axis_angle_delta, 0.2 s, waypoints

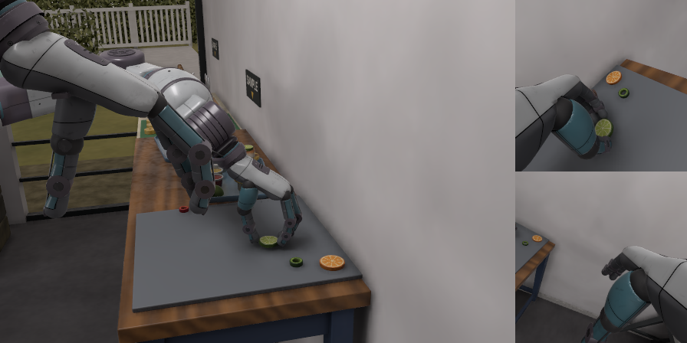R 582 -329 312, 1 0 -100, 100 0 1, 119, tips 21 -14 152, 30 130 154, 6 130 155. L 768 111 37, -1 0 -100, -99 17 1, 36, tips 21 -29 153, 33 -86 155, 9 -85 155. Camera 679 -806 496, 7 94 -33, 100 -9 -3

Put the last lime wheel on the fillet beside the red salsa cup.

right position: 0.0 0.0 0.0; thumb: 0.0 0.0 0.0; index: 0.0 0.0 0.0
left position: 0.0 -0.1 1.5; rotation: 0.81 -0.35 -0.47 0.1; gripper: 3.4; thumb: 0.0 -0.1 0.0; index: 0.0 0.0 0.0; middle: 0.0 0.1 0.0
